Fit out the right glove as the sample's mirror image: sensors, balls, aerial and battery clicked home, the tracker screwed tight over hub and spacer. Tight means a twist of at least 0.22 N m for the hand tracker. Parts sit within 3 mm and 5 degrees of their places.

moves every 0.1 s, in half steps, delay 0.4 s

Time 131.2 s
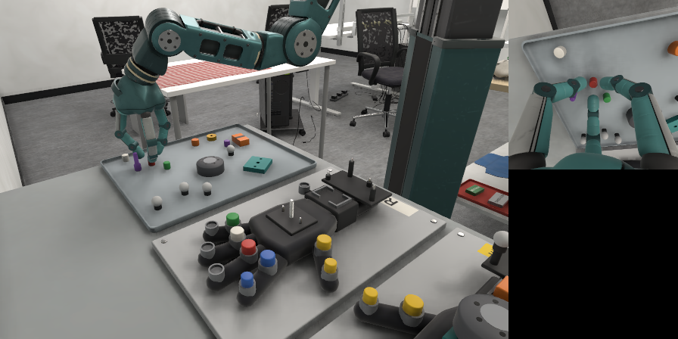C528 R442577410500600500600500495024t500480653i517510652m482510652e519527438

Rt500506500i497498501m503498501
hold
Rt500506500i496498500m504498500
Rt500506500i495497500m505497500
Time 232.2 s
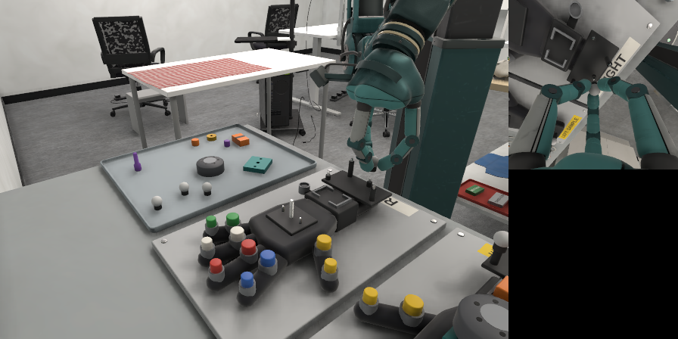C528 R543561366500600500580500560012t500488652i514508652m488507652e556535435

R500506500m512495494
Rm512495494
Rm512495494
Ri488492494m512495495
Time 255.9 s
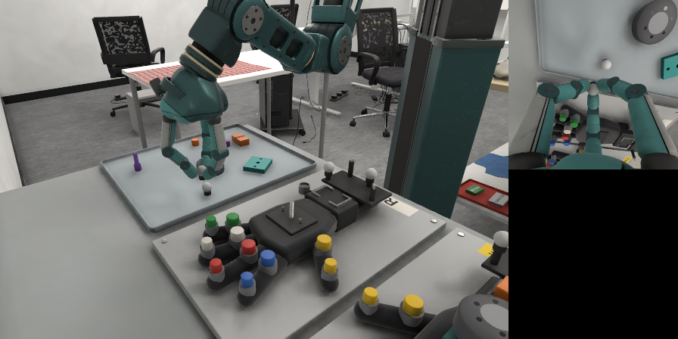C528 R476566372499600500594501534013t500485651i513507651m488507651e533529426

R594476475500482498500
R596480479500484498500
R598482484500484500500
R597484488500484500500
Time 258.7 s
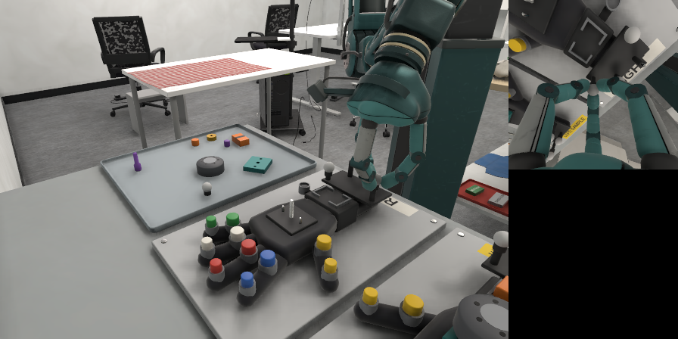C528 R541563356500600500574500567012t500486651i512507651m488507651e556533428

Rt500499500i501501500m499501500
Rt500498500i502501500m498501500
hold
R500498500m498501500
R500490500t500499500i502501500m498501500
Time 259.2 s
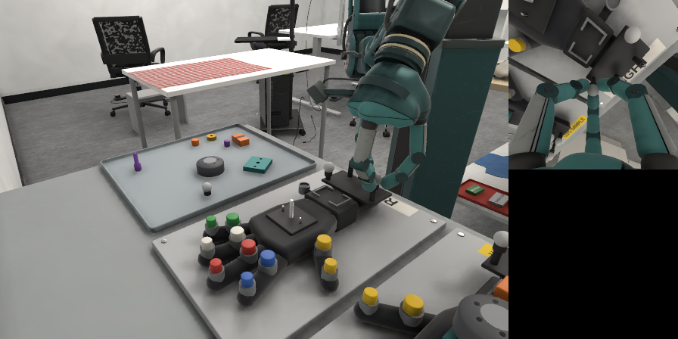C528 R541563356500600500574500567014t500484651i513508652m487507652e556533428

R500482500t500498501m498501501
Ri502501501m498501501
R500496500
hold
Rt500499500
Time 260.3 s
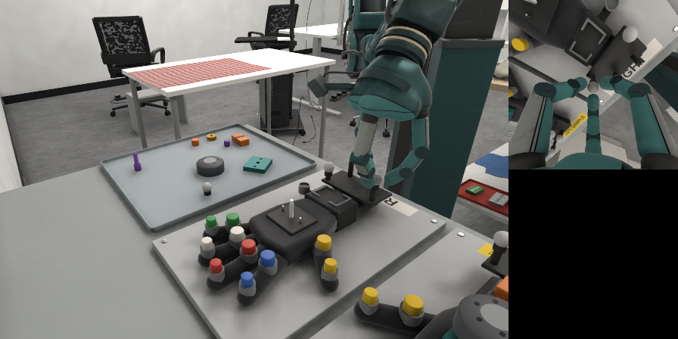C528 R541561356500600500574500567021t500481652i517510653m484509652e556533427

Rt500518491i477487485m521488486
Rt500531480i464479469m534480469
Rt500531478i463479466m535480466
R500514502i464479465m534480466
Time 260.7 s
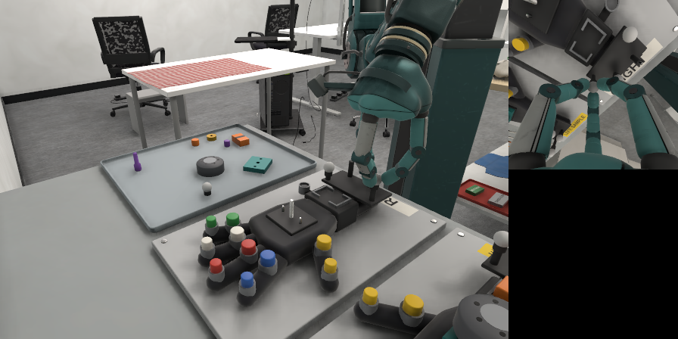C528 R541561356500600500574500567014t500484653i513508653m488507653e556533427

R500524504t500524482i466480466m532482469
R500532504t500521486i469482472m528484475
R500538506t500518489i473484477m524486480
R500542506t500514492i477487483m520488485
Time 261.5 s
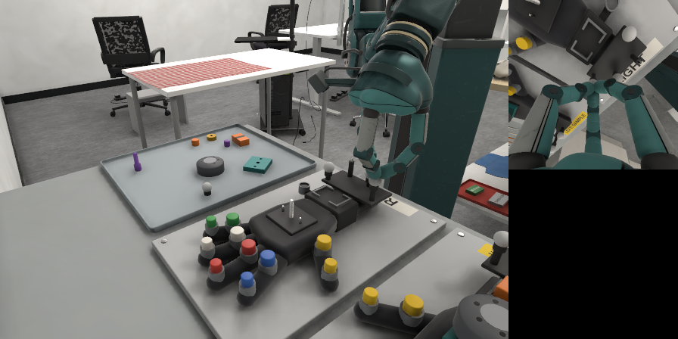C528 R542560356499600497574502568000t500493649i508505650m493504649e556533428

hold
R500538504i497498500
R500524502t500500501
R498508498
R498500498
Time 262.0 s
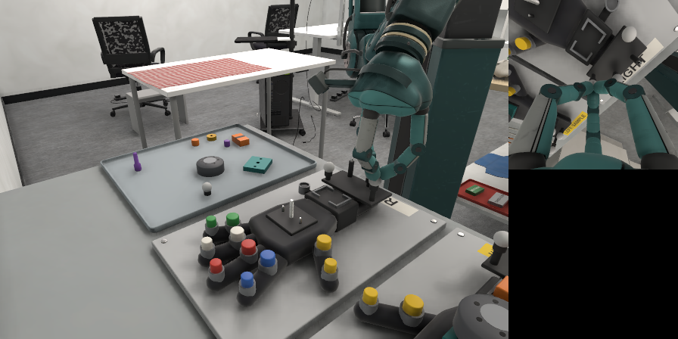C528 R542560356499600497574502567002t500491649i508505649m492505649e556533428

R500494498
hold
hold
Ri497498498
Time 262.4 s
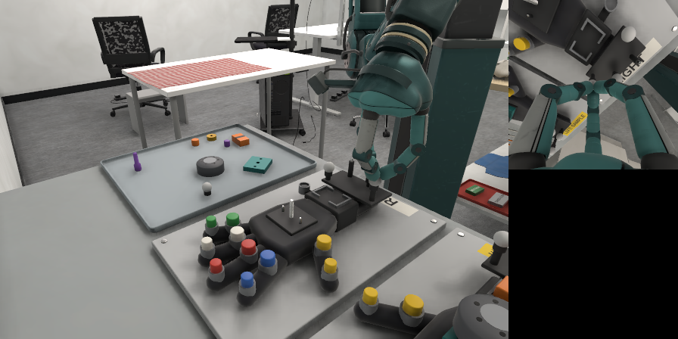C528 R541560356500600500574500567002t500491649i508505650m492505650e556533427

hold
hold
hold
hold
Rt500499500i499499499m500500501
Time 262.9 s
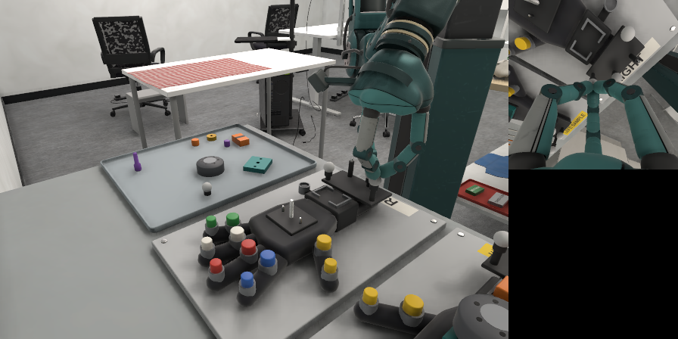C528 R542559356500600500574500567001t500490650i508504650m493504649e556533426

Rt500495502i504502501m495503502
Rt500491502i508505502m491505502
Rt500491502i509505502m491505502
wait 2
R498504500
R498508500
R500512500
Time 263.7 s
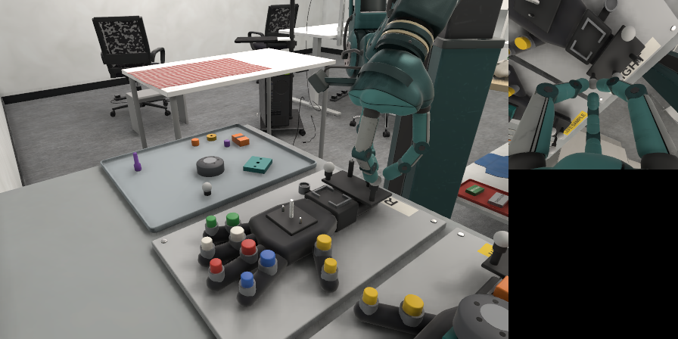C528 R542559356500600500574500567017t500482652i514508652m486508652e556533426

R500514500
hold
hold
hold
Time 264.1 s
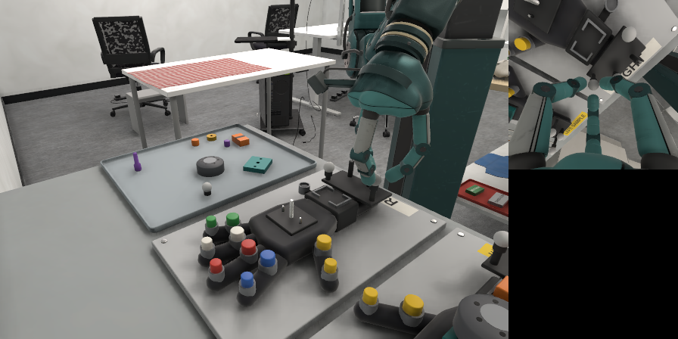C528 R541560356500600500574500567023t500480652i517510652m483510652e556533427

Rt500504500i497498500m503498500
Rt500505500i496498500m504498500
Rt500505500i496498500m504498500
Rt500505500i496498500m504498500
Rt500500499i500500499m504498500
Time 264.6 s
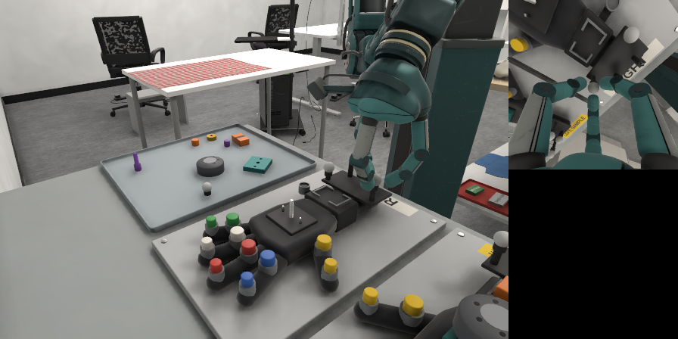C528 R541562356500600500574500567023t500480652i517510652m483510652e556533427

R502502500t500508496i490494495m509495495
Rt500519489i476486484m523487484
Rt500523487i472484480m526485480
R500500500m526485480
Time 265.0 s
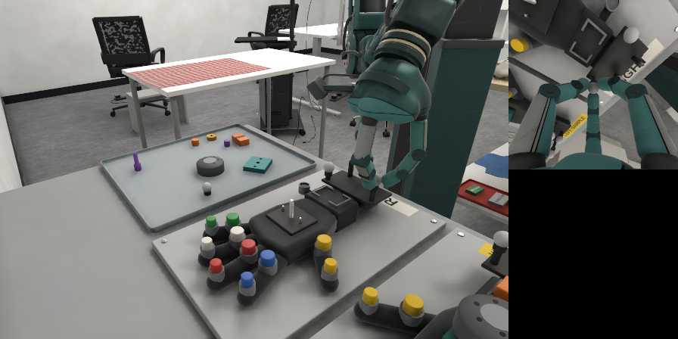C528 R541562356500600500574500567015t500485653i514508653m487508653e556533427

R500498500t500525485i470483477m528484477
R500496500t500522487i474484480m525485481
Rt500521488i475485481m524486482
Rt500523486i472484479m526485480
Rt500526484i469482475m529483476
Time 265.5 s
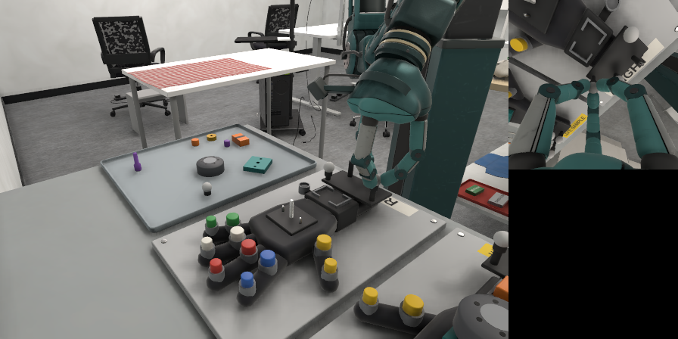C528 R541562356500600500574500567011t500486652i512507652m489506651e556533427

Rt500529481i466480471m532481472
Rt500520488i476486482m523487483
Rt500505498i494496497m506497497
Rt500499500i501500500m499500500
Rt500498500i501501500m499501500
Rt500498500i501501500m498501500
Rt500498500i502501500m498501500
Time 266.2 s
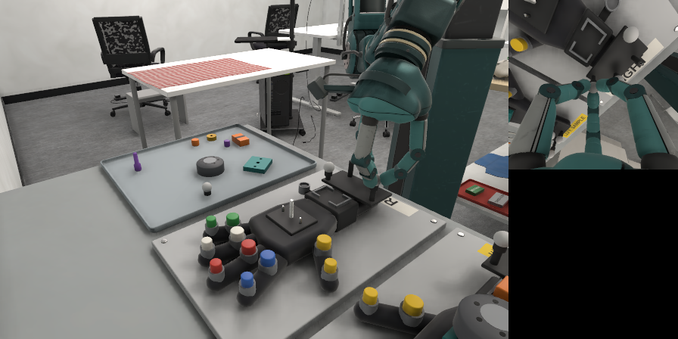C528 R541562356500600500574500567009t500487652i512507652m490506651e556533427

Rt500495500i505503500m495503500
Rt500495500m495503500
Rm495503500
Rt500498500m497502501
R498492502
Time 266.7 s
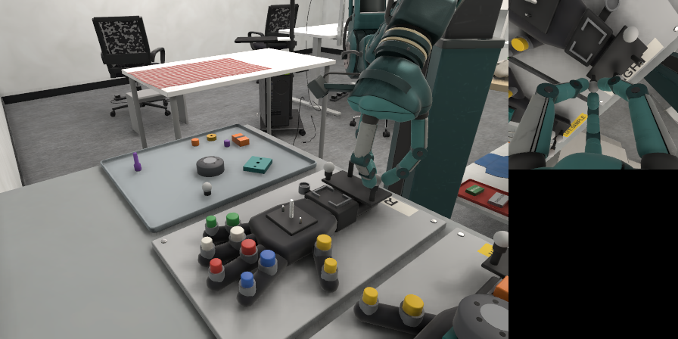C528 R541561356500600500574500567016t500483652i514508652m487508652e556533427

R494464504500502500500
R479444508500506500500
R448452520500510500500
R419474530500514500500
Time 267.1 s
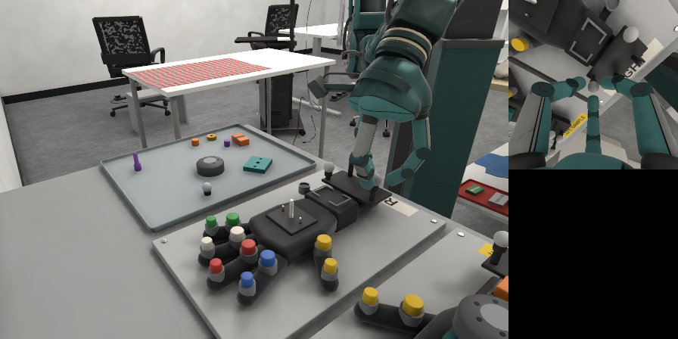C528 R541561356500600500574500567026t500478652i519511652m482511652e556533427

R405494535500516500500
R405508537502516500500
R407518535502518500500
R407524535500518502500
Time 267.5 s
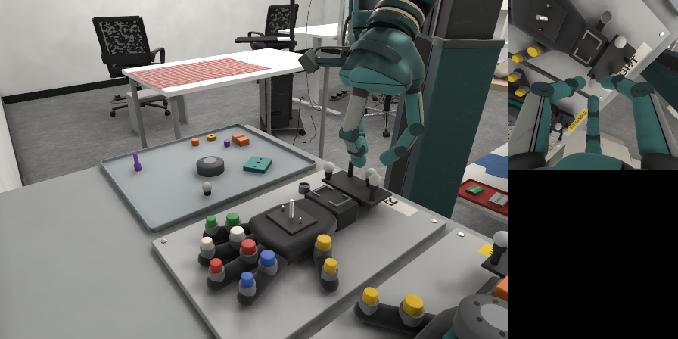C528 R536553358500600500577500564028t500478652i519511652m481511653e554532424

R409528535500518502500
R409530535500518502500
R407532535500518502500
R409534533500516500500
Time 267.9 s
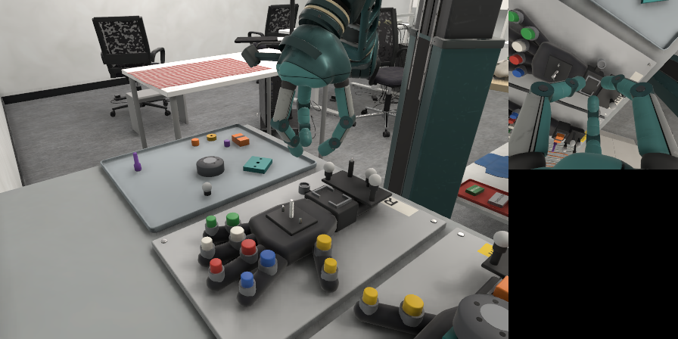C528 R515553366501600500584499554028t500478652i519511652m481511653e547532427

R413534531500514500500
R419534530500514502500
R436530525500510502500
R457522517500506502500
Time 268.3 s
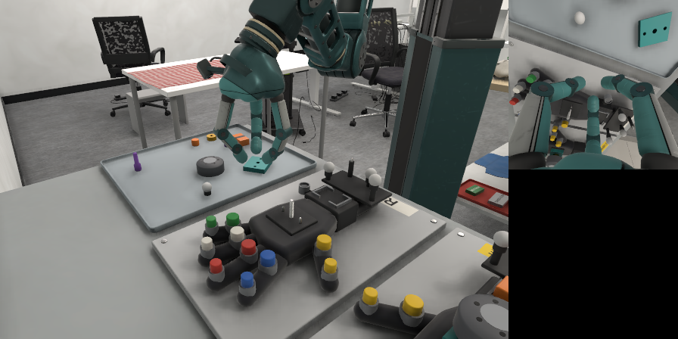C528 R495560373500600500591500542028t500478652i519511652m481511653e541533431

R479510508
hold
hold
hold
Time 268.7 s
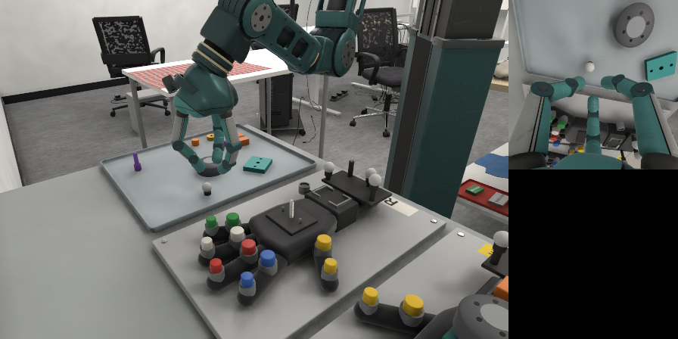C528 R478567380501600500594499533028t500478652i519511652m481511653e536532432

hold
R500516498
R502532496
R502540498
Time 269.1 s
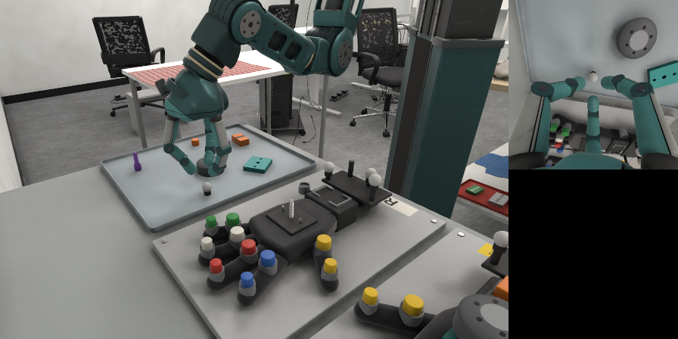C528 R476568381500600500595500532028t500478652i519511652m481511653e535532432

R500538500
R500528500
R500518500
hold
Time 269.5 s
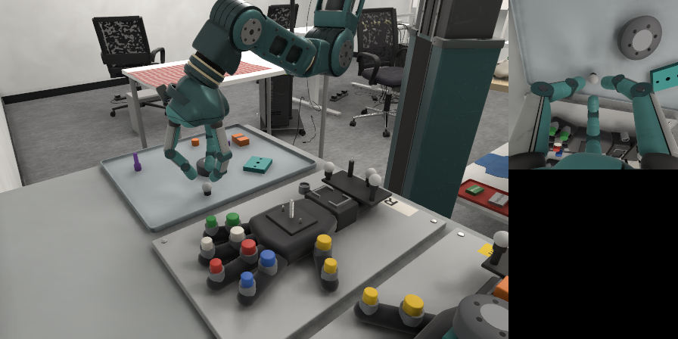C528 R476572380500600500595500533028t500478652i519511652m481511653e535532433

hold
hold
Rt500504500i496498500m505497500
hold
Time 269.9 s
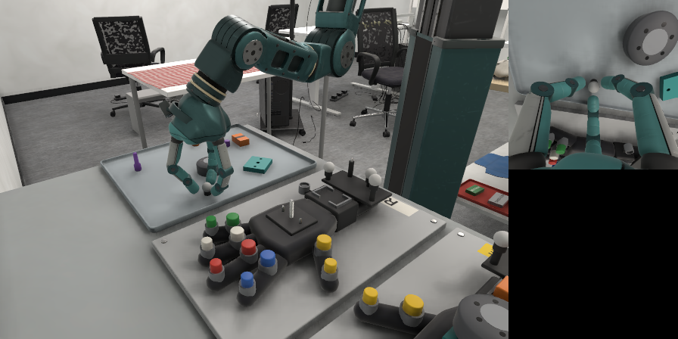C528 R476578380500600500595500533028t500478652i519511652m481511653e536532434

Rt500504500i496498500m505497500
Rt500504500i496498500m505497500
Rt500504500i496498500m505497500
Rt500504500i496498500m505497500
Rt500502499i497498498m504498498
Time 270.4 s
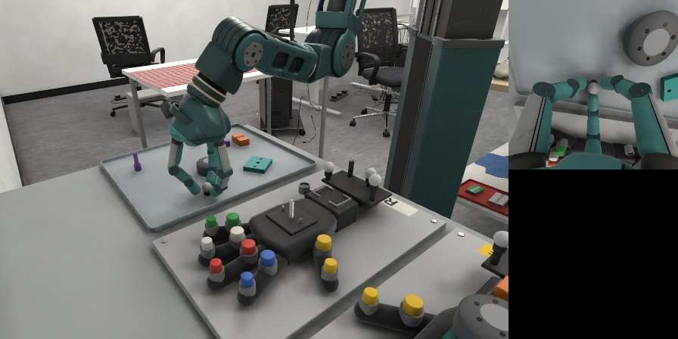C528 R476578380500600500595500532022t500481652i517510652m484509653e536532434

Rt500505497i492495495m508495495
Rt500509495i488493492m512493491
Rm512493492
R506484500i489493494
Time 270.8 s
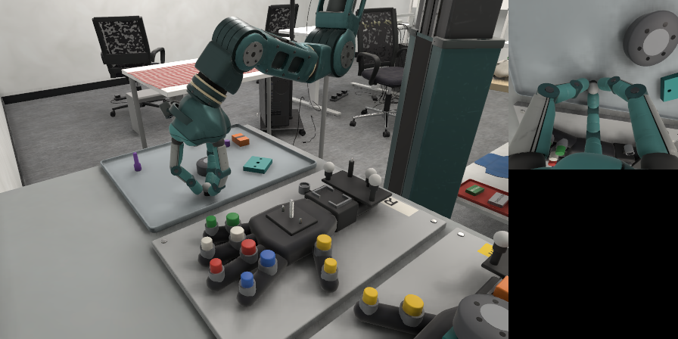C528 R476578380500600500595500532015t500484653i514508653m487507654e536532434

R518456499500496500500m511494494
R540440497500492500500
R567438493500490500500
R587444491500486500500
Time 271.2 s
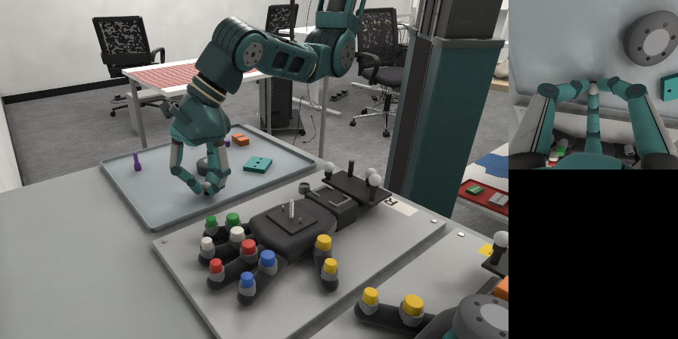C528 R476578380500600500595500532012t500485652i513507652m489507652e536532434

R595452491500484498500
R597456492502484498500
R599460492502484498500
R599464490500484498500
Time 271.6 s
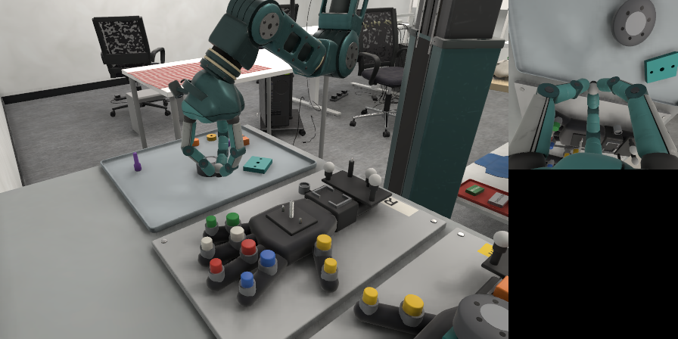C528 R484567379499600499593501537012t500485652i513508652m489507652e539533434

R601466490500482498500
R603470490500484498500
R603476490500486498500
R591488491502488498500
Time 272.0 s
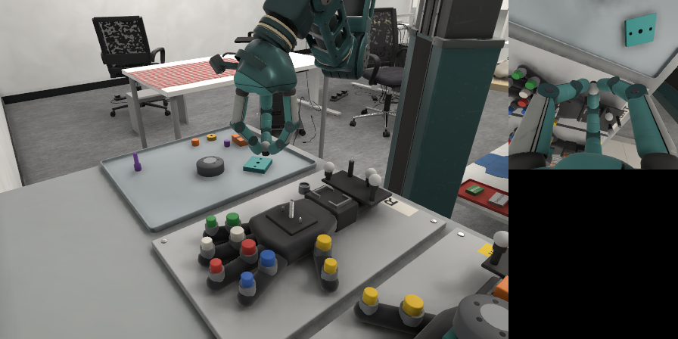C528 R502558378499600500589501546012t500485652i513508652m489507652e546535436

R571500491502490498500
R544506495
R518504499
hold
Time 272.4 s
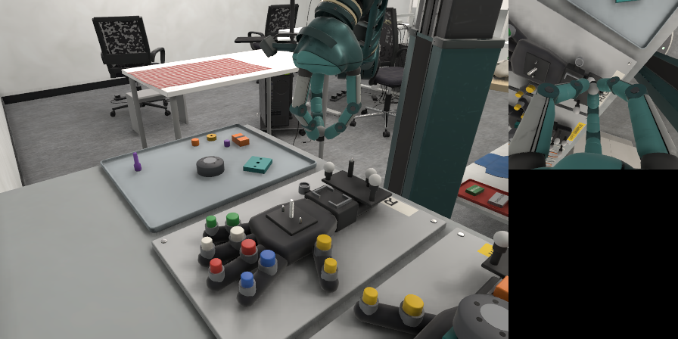C528 R527551376499600499582501558012t500485652i513508652m489507652e552535436

hold
hold
R502518500
R502534500
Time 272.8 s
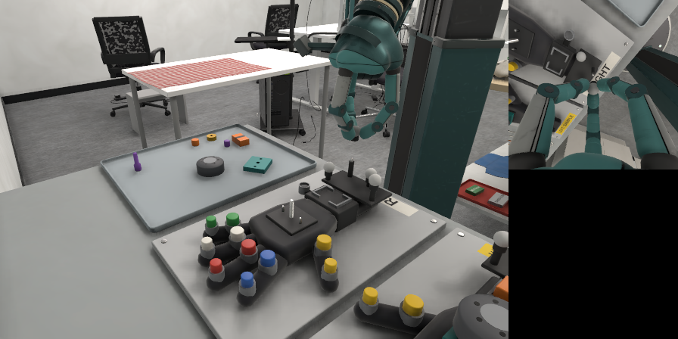C528 R538551375500600500579500561012t500485652i513508652m489507652e555535436

R502536500
R500530500
R500522500i490492494
R500514500i490492494
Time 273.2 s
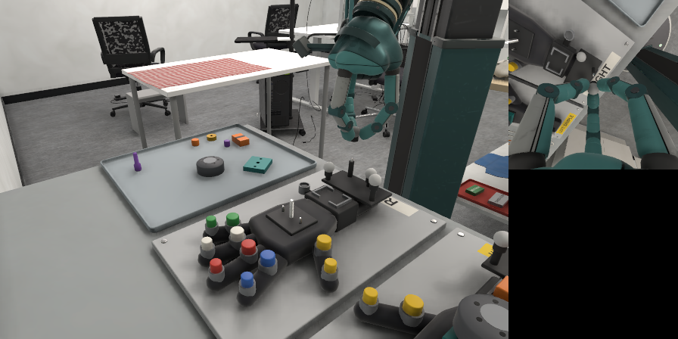C528 R538552375500600500579500561012t500485652i513508652m489507652e555536437

R500512500i490492494
R500512500i490492494
Ri490492494
Rt500508496i490492495m510494495
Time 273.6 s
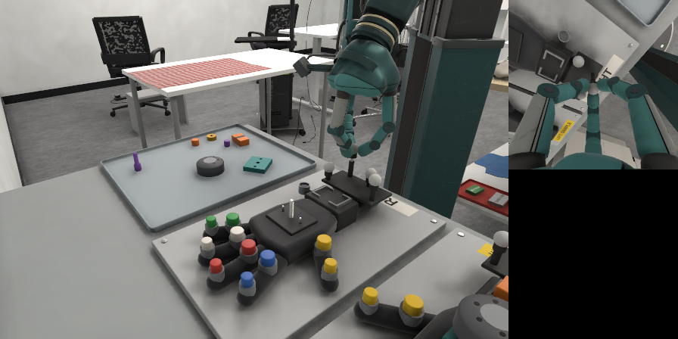C528 R538559375500600500579499561012t500485652i513508652m489507652e555536441

R500504500500500500500i490492495m510494495
Ri490492495
Rt500506497i492494496m508495496
Rt500502499i497498499m503498499
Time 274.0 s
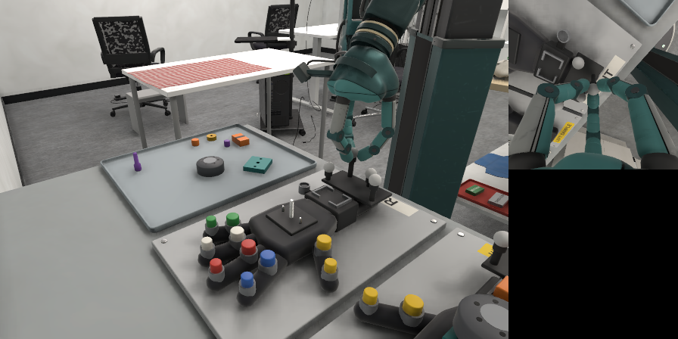C528 R538561374500600500579500561012t500485651i513507651m489506652e555536442

Rt500499500i501500500m499500500
Rt500499500i501501500m499501500
Rt500498500i502501500m498501500
Rt500498500m498501500
Rm498501500
Ri502501500m497502500
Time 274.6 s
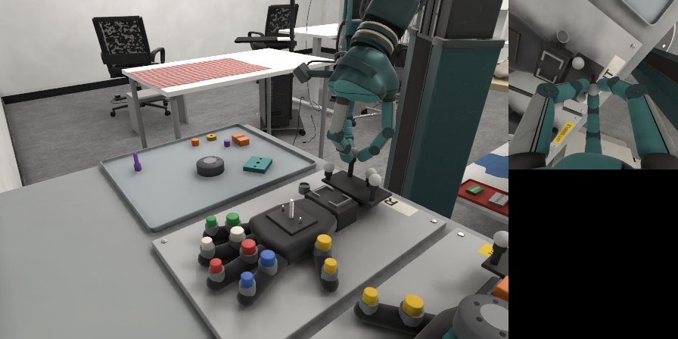C528 R538561374500600500579500561013t500485651i513508652m488507652e555537442

R500498500t500499501m497502500
R500490500t500498501
R500484500
R500488500
hold
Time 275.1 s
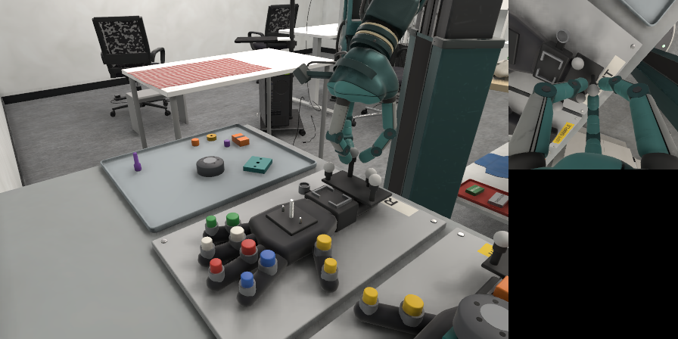C528 R538561375500600500579500561018t500482651i515509652m486508652e555537442

hold
hold
Rt500505500i496498500m503498500
hold
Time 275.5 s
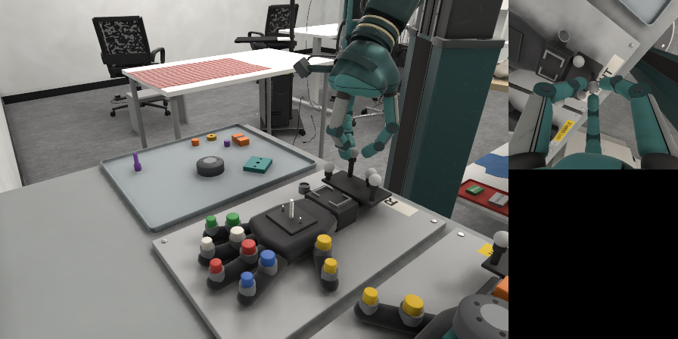C528 R538559375500600500579500561022t500480652i517510652m483510652e555536441

Rt500505500m503498500
Rt500505500i496498500m504498500
Rt500500499i501500500
Rt500499500m504498501
Rt500503499i498499499m501500500
Rt500519491i478487487m519489487
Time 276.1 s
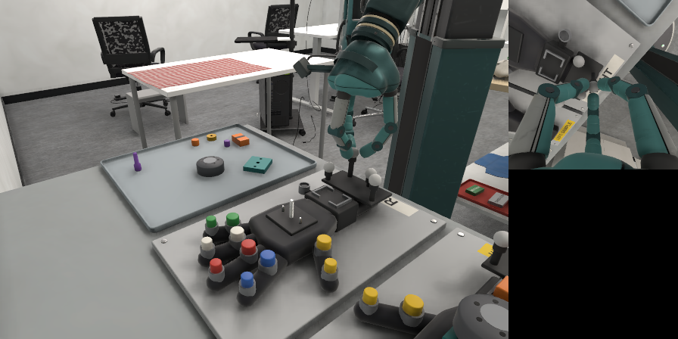C528 R538559374500600500579500561016t500484653i514508652m486508652e555536441

Rt500530482i465480473m532482472
Rt500532478i463479466m535480466
R500504502t500531478i463479466
R502510502i463479465m534480467
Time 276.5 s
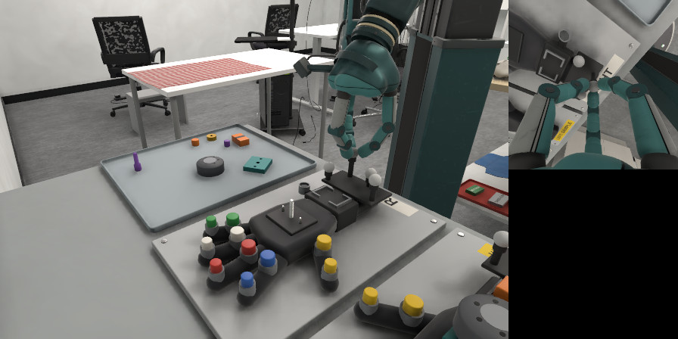C528 R538559374500600500579500561014t500485653i514508653m488507653e555536441

R502516504t500533476i461478462m536479464
R502522506t500536471i458476455m539478458
R502524506t500539467i456474449m542476451
R502526506i456474448m542476450
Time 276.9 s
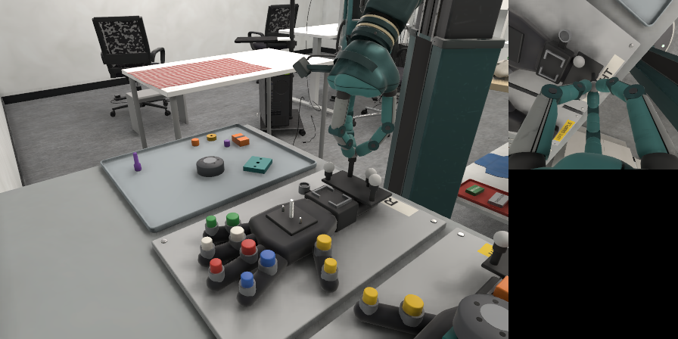C528 R538559374500600500579500561007t500489652i511507651m491505650e555536441

hold
hold
R503528508
hold
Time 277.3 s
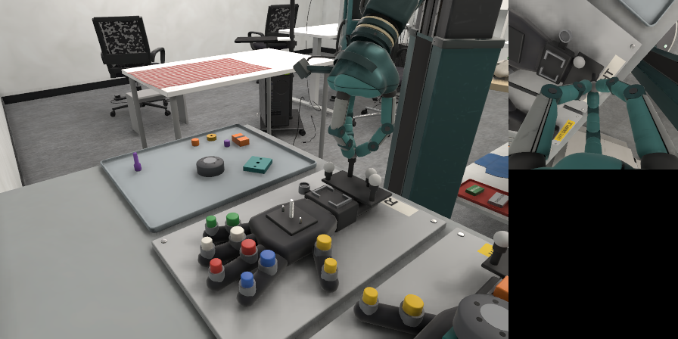C528 R538559374500600498579501561006t500489651i511506651m491505650e555536442

R503530508
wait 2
R502520504t500535472i459476457m538478459
R502510502t500531478i463479466m534480467
R502502500t500526482i467481473m530483474
R502496500t500524485i470483477m527484478
R502496502t500522486i472484478m525485480
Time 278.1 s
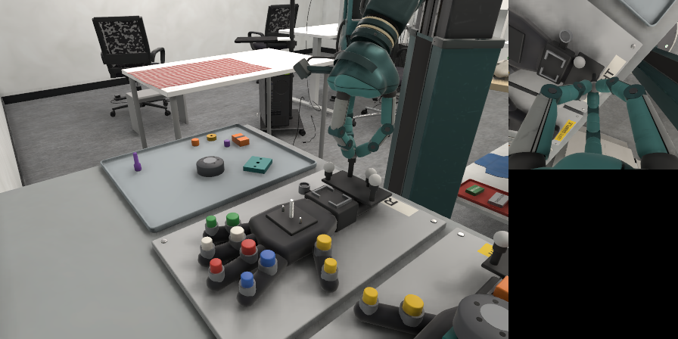C528 R538560374499600498579502561006t500489651i511506651m491505650e555537442

Rt500521487i473485480m524486482
Rt500520488i474485481m522487483
Rt500520489i475486482m522487484
Rt500515492i481489488m517490489
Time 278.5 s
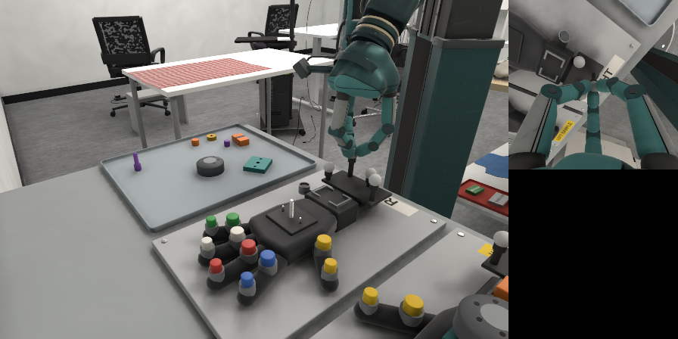C528 R538559374500600500579500561007t500489651i511507651m491505650e555537441

Rt500505498i493496497m506497497
Rt500500499i501500500m499500500
Rt500499500
Rt500499499i501501499m499501499
Rt500499499i502501499m498501499
R500500500t500498499i503502500m497502500
Rt500498499i502501500
hold
Rt500498501m498501501
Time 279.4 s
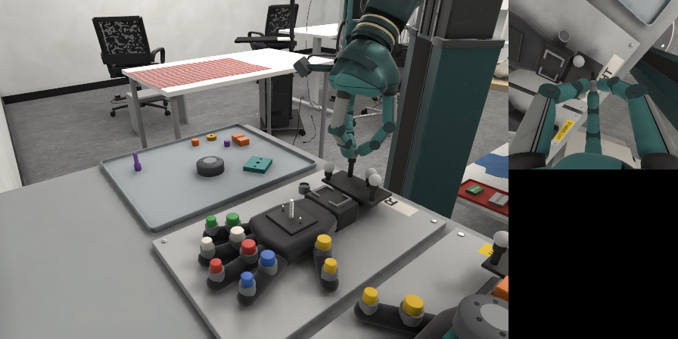C528 R538559375500600500579500561012t500485652i513508652m489506651e555536441

R498494500t500498501i501501500m497502501
R492470501500502500500t500498501i502501501m497502501
R479448506500506500500
R449450516500510500500
R420468524500512500500
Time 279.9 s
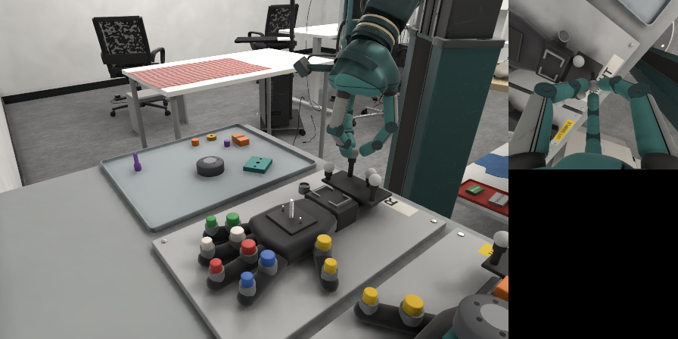C528 R538559375500600500579500561017t500483651i515509652m486508651e555536441

R405486529500514500500t500499500
R401498530500516500500
R401506530502518502500
R401510530502518502500
